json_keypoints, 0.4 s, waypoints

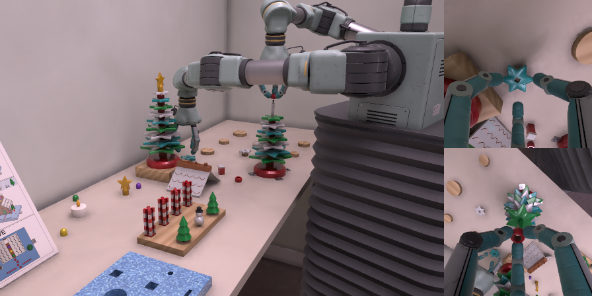R 396 52 267, 5 -10 -99, -45 88 -11, 17, tips 0 -17 146, 15 8 146, -14 7 147. L 656 188 56, 0 0 -100, 36 -93 0, 50, tips 0 33 147, 28 -16 147, -29 -17 146. Base. Camera -307 996 455, 67 -68 -30, -71 -70 1
{"right": {"points": [390.1, 63.9, 386.5, 403.9, 35.2, 269.3, 387.2, 68.0, 265.1], "thumb": [0.0, -16.8, 146.3], "index": [14.6, 8.0, 146.1], "middle": [-14.2, 7.5, 146.7]}, "left": {"points": [655.8, 187.4, 175.9, 668.3, 155.1, 55.8, 643.3, 220.1, 56.0], "thumb": [0.0, 32.6, 146.7], "index": [28.3, -16.0, 146.8], "middle": [-28.7, -16.6, 146.5]}, "base": [0.0, 0.0, 0.000]}

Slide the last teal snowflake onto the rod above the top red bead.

{"right": {"points": [391.0, 64.5, 367.5, 400.9, 42.2, 249.5, 391.1, 61.8, 247.0], "thumb": [0.0, -6.9, 141.6], "index": [7.5, 2.0, 142.0], "middle": [-4.6, 0.1, 141.5]}, "left": {"points": [655.2, 188.8, 148.0, 668.0, 156.0, 28.2, 643.0, 221.0, 27.9], "thumb": [0.0, 32.7, 146.7], "index": [28.4, -16.1, 146.7], "middle": [-28.8, -16.6, 146.4]}}
